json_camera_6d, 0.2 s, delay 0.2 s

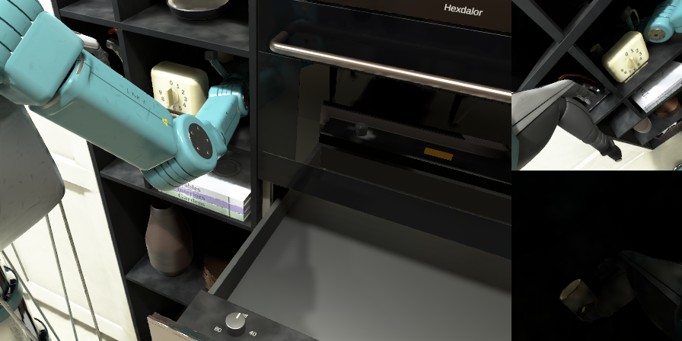R -51 -260 1166, -45 -39 80, 88 -33 34, 71, tips 15 4 125, 21 90 126, 4 90 125. L -331 -166 990, 0 79 61, -46 55 -70, 96, tips 15 12 123, 21 -106 124, 4 -106 125. Camera 1659, 0 -79 -61
{"right": {"position": [-0.051, -0.260, 1.166], "rotation": [-0.134, -0.857, -0.497, 0.880, -0.333, 0.337], "gripper": 0.071, "thumb": [0.015, 0.004, 0.125], "index": [0.021, 0.090, 0.126], "middle": [0.004, 0.090, 0.125]}, "left": {"position": [-0.331, -0.166, 0.990], "rotation": [0.888, 0.281, -0.365, -0.461, 0.546, -0.700], "gripper": 0.096, "thumb": [0.015, 0.012, 0.123], "index": [0.021, -0.106, 0.124], "middle": [0.004, -0.106, 0.125]}}

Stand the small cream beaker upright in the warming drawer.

{"right": {"position": [-0.074, -0.274, 1.193], "rotation": [-0.128, -0.862, -0.490, 0.801, -0.382, 0.461], "gripper": 0.072, "thumb": [0.015, 0.004, 0.125], "index": [0.021, 0.090, 0.126], "middle": [0.004, 0.091, 0.125]}, "left": {"position": [-0.331, -0.166, 0.990], "rotation": [0.888, 0.281, -0.365, -0.461, 0.545, -0.700], "gripper": 0.096, "thumb": [0.015, 0.012, 0.123], "index": [0.021, -0.106, 0.124], "middle": [0.004, -0.106, 0.125]}}
